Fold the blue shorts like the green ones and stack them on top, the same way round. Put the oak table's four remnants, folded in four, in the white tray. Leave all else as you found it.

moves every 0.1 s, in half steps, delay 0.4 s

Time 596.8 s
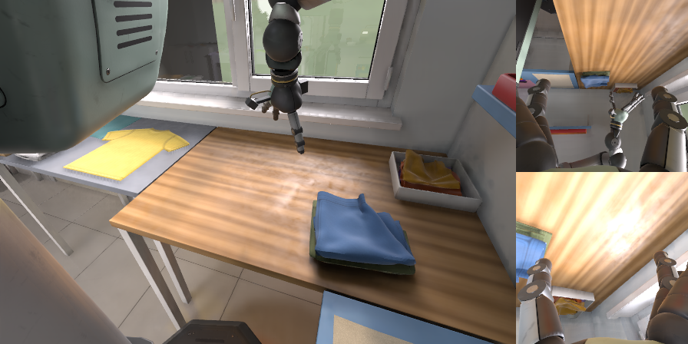C535 R516568398508596526466478591126t500424645i523603629m500574647r477598633e574474355 L408540398560579484532494594126t500575645i523397629m500426647r477397629e307465362

done
